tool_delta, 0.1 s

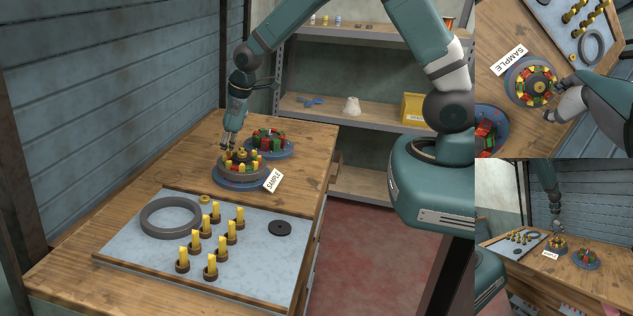R 9 435 1003, 3 76 65, -39 61 -69, 54, tips 15 27 124, 21 94 127, 4 97 125. Base. Camera 571, 1 46 89, 100 -3 0

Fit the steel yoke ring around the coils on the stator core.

R473558462495511531493t500501500i500494498m500488500 B500500500
